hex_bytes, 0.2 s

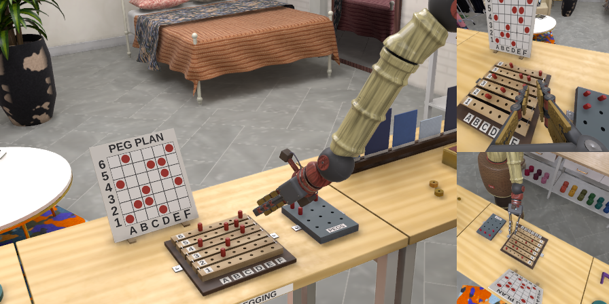R 50 743 1272, -58 66 48, 64 1 77, 18. Camera 851, -2 41 91, 100 5 0

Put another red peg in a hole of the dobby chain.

7CAA3C7C074A80C88DDD1
